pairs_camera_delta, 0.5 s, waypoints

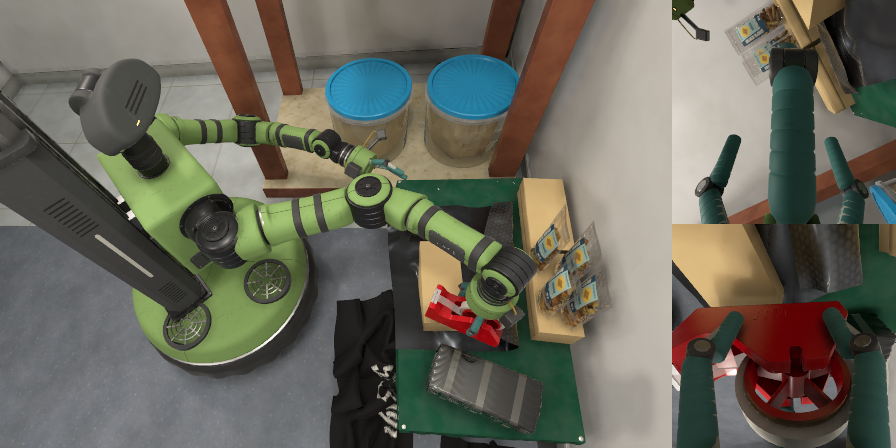R 299 188 808, 10 49 87, 99 -10 -6, 78. L 164 -99 989, 82 52 -22, -2 42 91, 100. Camera 984, -12 -51 -85

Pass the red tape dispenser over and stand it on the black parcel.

R: position x=+12 y=+101 z=-49 rotation rx=-1.2 ry=-0.3 rz=-2.9 grip=-22 | L: position x=+0 y=+0 z=+0 rotation rx=+0.0 ry=+0.1 rz=+0.0
